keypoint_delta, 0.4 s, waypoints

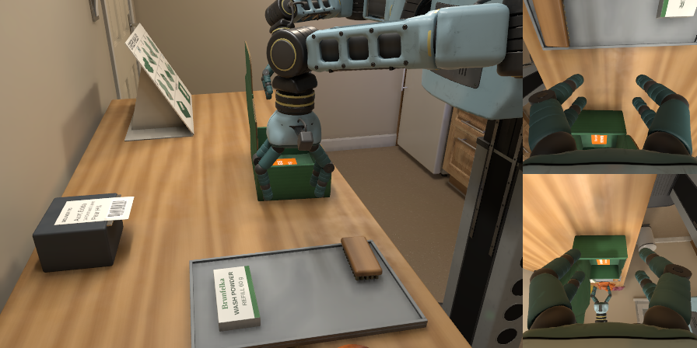R 61 303 1103, 5 82 -57, 100 0 8, 78, tips 19 -47 131, 19 47 132, -19 47 132, -19 -47 131. L 44 337 640, -2 100 0, -99 -2 -12, 69, tips 19 42 131, 19 -43 131, -19 -43 131, -19 43 131. Base. Camera 1322, -1 44 90, 100 2 0

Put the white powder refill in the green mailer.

R500500500496500500505500501t500500500i500500500m500500500r500500500 L422526349493498495501501502t500499500i500500500m500500500r500500500 B500500500
